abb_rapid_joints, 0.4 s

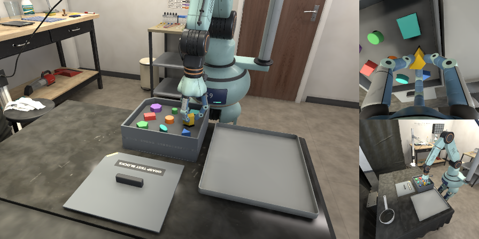R joints 3 22 123 0 26 -50, 382 -19 866, 1 0 -100, 69 73 0, 22, tips 0 -18 146, 17 10 146, -17 10 146. Torso joints 265. Base. Camera 1091 143 1280, -83 -23 -51, -29 96 3
MoveAbsJ [2.6,22.5,123.3,0.5,25.5,-49.6], vmax, fine, tool0;
g_MoveTo 22.0;
Set_thumb [0.0,-18.3,146.3];
Set_index [16.5,9.5,146.1];
Set_middle [-17.1,9.8,146.0];
Set_torso [265.0];
Set_base [0.0,0.0,0.0];

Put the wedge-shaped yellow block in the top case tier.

MoveAbsJ [2.6,23.6,122.7,0.9,25.5,-50.7], vmax, fine, tool0;
g_MoveTo 7.4;
Set_thumb [0.0,-8.2,141.8];
Set_index [4.7,2.1,139.7];
Set_middle [-4.9,2.5,139.6];
Set_base [-0.2,0.0,0.0];
